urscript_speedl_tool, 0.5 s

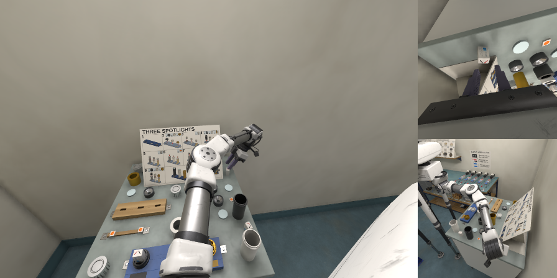R 110 513 585, -49 87 -6, 14 0 -99, 33. Base. Camera 1485, 0 51 86, 100 0 0

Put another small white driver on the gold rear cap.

speedl(in_tool([0.006, -0.005, 0.014, 0.14, 0.00, 0.24]), a=5)
rq_move(160)
set_base([0.000, 0.000, 0.000])
